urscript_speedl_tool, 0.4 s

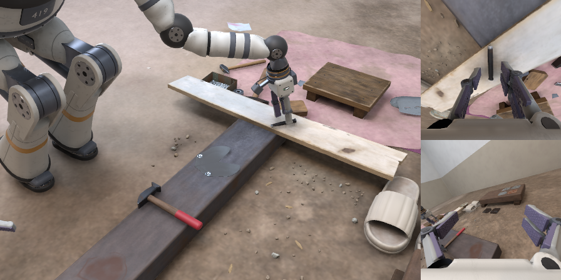R -335 613 446, 100 7 -5, -7 35 -93, 120. L 228 785 1123, 22 97 4, -31 3 95, 40. Camera 908, 0 62 79, 100 0 0

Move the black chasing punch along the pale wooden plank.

speedl(in_tool([0.000, 0.000, 0.000, 0.00, 0.00, 0.00]), a=5) # right
rq_move(0) # right
speedl(in_tool([0.004, -0.001, 0.022, 0.00, 0.00, 0.00]), a=5) # left
rq_move(169) # left
